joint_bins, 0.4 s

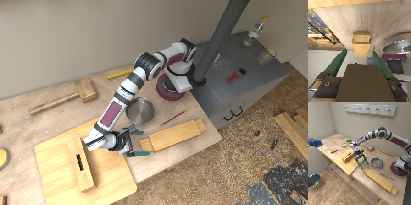R joints -25 61 66 -13 113 -10, 297 250 92, -70 11 -70, -16 -99 0, 80. Camera 454 442 826, -33 -41 -85, -88 45 13

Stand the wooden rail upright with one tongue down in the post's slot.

124 136 127 125 128 119 255
